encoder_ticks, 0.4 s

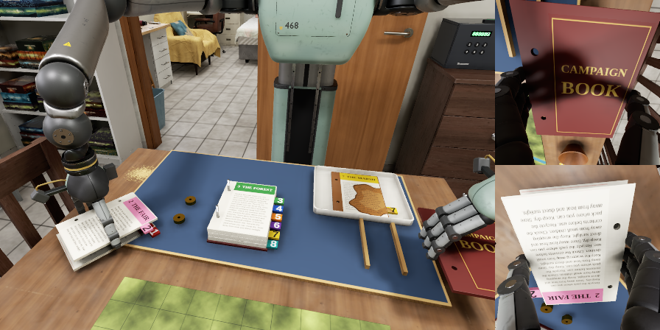R joints 93 46 -120 69 -64 11 -118, 591 -434 46, -1 -2 -100, -61 -79 2, 126, tips 0 -77 144, 23 67 146, 0 67 147, -23 68 146. L joints 103 36 -123 78 -66 17 41, 616 292 120, 0 -4 -100, 4 100 -4, 126, tips 0 78 143, 23 -72 146, 0 -72 146, -23 -72 146. Torso joints 721. Base. Camera 1013 -25 506, -83 -15 -54, -17 99 -1
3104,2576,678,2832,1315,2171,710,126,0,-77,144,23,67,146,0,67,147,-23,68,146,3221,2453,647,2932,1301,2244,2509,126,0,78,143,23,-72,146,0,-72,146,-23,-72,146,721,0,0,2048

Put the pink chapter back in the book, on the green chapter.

3210,2581,677,3039,1259,2144,775,111,0,-60,150,23,58,149,0,58,149,-23,59,148,3226,2453,647,2934,1297,2246,2509,117,0,59,150,23,-64,148,0,-60,149,-23,-62,149,717,0,0,2048
